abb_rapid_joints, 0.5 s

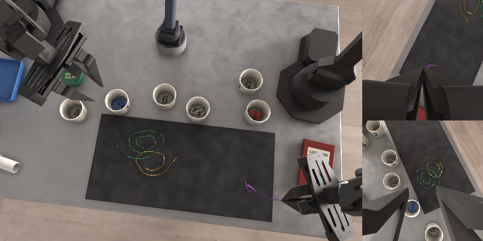R joints 54 10 59 9 85 159, 312 -62 331, 11 43 -90, 97 -24 1, 31. L joints 6 -7 99 20 75 123, 418 366 235, 19 -35 -92, -87 -50 1, 0. Camera 451 153 831, -23 -7 -97, -24 97 -1
T_ROB_R: MoveAbsJ [54.4,10.5,59.2,9.2,85.5,159.3], vmax, fine, tool0;
T_ROB_R: g_MoveTo 31.1;
T_ROB_L: MoveAbsJ [5.7,-7.4,99.2,20.0,75.1,122.8], vmax, fine, tool0;
T_ROB_L: g_MoveTo 0.0;

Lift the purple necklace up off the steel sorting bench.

T_ROB_L: MoveAbsJ [5.2,-7.7,81.6,19.9,92.1,127.9], vmax, fine, tool0;
